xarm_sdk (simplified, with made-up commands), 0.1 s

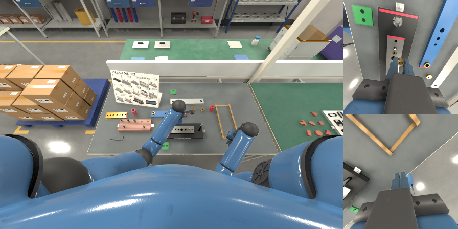R 317 -382 98, 1 0 -100, -57 -82 0, 5. L 449 -43 117, 5 -3 -100, 100 -2 5, 18. Base. Head 0 60. Camera 96 0 848, 50 0 -87, 0 -100 0
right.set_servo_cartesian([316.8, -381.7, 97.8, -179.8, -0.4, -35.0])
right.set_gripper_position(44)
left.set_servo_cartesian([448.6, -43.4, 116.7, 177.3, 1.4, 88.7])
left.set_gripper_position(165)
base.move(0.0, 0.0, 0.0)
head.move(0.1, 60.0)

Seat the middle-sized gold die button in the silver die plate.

right.set_servo_cartesian([317.0, -381.7, 97.7, -179.7, -0.4, -35.0])
right.set_gripper_position(67)
left.set_servo_cartesian([433.0, -67.3, 95.7, 179.1, 0.7, 89.4])
left.set_gripper_position(0)
base.move(-0.1, -0.1, 0.0)
